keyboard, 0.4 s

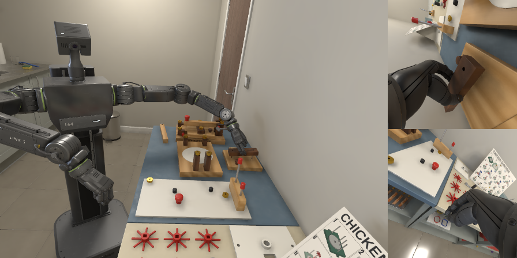R -235 507 531, 0 100 0, 99 0 -13, 0, tips 12 36 103, 20 42 105, 5 43 105, -9 35 51, -18 34 46. L 306 539 990, 56 83 3, -3 -2 100, 38, tips 11 -13 104, 19 -64 105, 5 -65 106, -9 -36 47, -18 -35 43. Base. Camera 1469, 4 41 91, 100 -10 0

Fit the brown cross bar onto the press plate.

R> a1 L> a1 f15 x15 thumb 2 0 0 middle 0 0 -1
